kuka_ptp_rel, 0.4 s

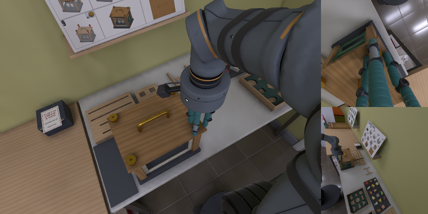R joints -63 72 -2 117 -22 78 46, 375 100 212, -1 0 -100, -97 -22 1, 34. Torso joints 756. Base. Camera 192 273 670, 53 -19 -82, -46 -89 -9

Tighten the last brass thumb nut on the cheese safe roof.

PTP_REL {A1 5.10, A2 -6.16, A3 -2.48, A4 2.70, A5 0.30, A6 -0.19, A7 -48.85}
